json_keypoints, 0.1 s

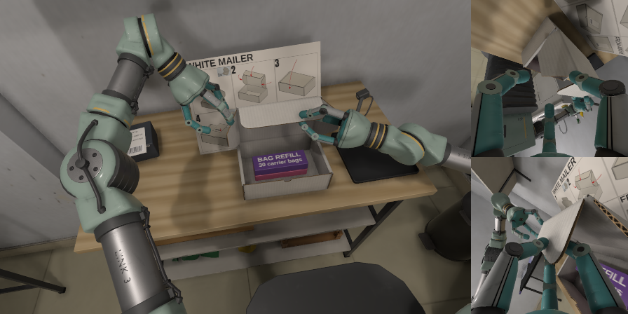R 555 -65 223, 52 85 3, 5 0 -100, 0, tips 0 -10 146, 5 3 145, -5 3 146. L 582 144 242, -21 -49 -84, 93 -37 -1, 70, tips 0 43 147, 37 -22 147, -37 -22 146. Base. Camera 118 131 695, 60 -2 -80, -14 -99 -8
{"right": {"points": [492.0, -167.0, 219.7, 554.1, -64.8, 233.0, 555.1, -64.7, 213.1], "thumb": [0.0, -9.6, 145.9], "index": [5.1, 3.1, 144.6], "middle": [-4.8, 3.4, 145.6]}, "left": {"points": [606.9, 203.5, 343.6, 623.8, 127.6, 241.6, 540.1, 160.9, 242.8], "thumb": [0.0, 42.8, 146.6], "index": [37.3, -21.6, 146.7], "middle": [-37.3, -21.8, 146.4]}, "base": [0.0, 0.0, 0.000]}

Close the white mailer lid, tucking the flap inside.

{"right": {"points": [492.4, -167.7, 216.9, 554.0, -65.5, 243.8, 556.4, -65.4, 196.9], "thumb": [0.0, 14.3, 130.4], "index": [-21.6, -12.0, 121.4], "middle": [22.6, -13.2, 120.3]}, "left": {"points": [607.2, 203.6, 343.5, 623.9, 127.8, 241.6, 540.4, 160.9, 242.8], "thumb": [0.0, 42.7, 147.0], "index": [37.5, -21.8, 146.8], "middle": [-37.5, -21.6, 146.8]}, "base": [0.0, 0.1, 0.000]}
